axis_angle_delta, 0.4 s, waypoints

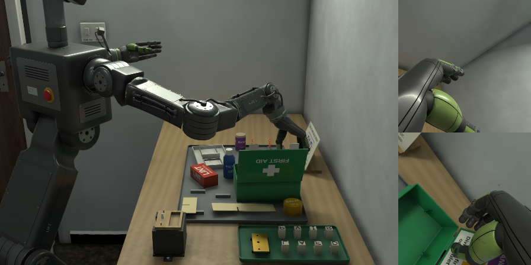R 391 -630 150, -23 -5 -97, 71 -69 -13, 34, tips 15 23 124, 21 72 126, 4 72 125, -12 72 122, -27 74 109. L 464 4 429, 42 -90 8, -91 -42 0, 96, tips 15 12 123, 21 -106 124, 4 -106 125, -13 -107 122, -28 -104 102. Base. Camera -907 -1270 778, 74 57 -35, 61 -80 -2

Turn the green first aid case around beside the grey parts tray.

right position: 1.9 -3.2 -4.9; rotation: 0.84 0.54 -0.01 11.5; gripper: 3.4; thumb: 0.0 0.0 0.0; index: 0.0 0.0 0.0; middle: 0.0 0.0 0.0; ring: 0.0 0.0 0.0; little: 0.0 0.0 0.0
left position: 0.0 0.0 0.0; rotation: -0.70 -0.65 -0.28 0.1
base: 0.0 0.0 0.0
